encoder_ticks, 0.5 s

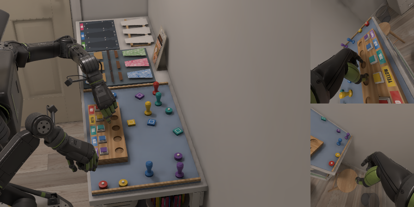R joints 105 99 -70 135 -93 89 -138, 326 -379 1029, 1 0 -100, 99 -13 1, 27, tips 15 18 125, 15 76 126, 7 44 74, -10 40 66, -22 39 60. L joints 67 39 -67 119 70 -66 -6, 424 33 880, 21 2 -98, -21 98 -3, 26, tips 14 -19 124, 14 -75 125, 7 -43 74, -10 -40 65, -21 -39 59. Torso joints 334. Base. Camera 368 -1354 2046, 14 77 -62, 98 -17 1
3241,3173,1251,3579,991,3057,483,27,15,18,125,15,76,126,7,44,74,-10,40,66,-22,39,60,2814,2491,1283,3400,2841,1298,1977,26,14,-19,124,14,-75,125,7,-43,74,-10,-40,65,-21,-39,59,334,0,0,2048

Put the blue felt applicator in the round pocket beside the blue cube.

3241,3174,1251,3579,990,3056,482,26,15,18,125,15,76,126,7,44,74,-10,40,65,-21,39,60,2763,2685,1357,3341,3014,1327,1847,26,15,-19,124,14,-75,125,7,-43,74,-10,-40,66,-21,-39,59,334,0,0,2048
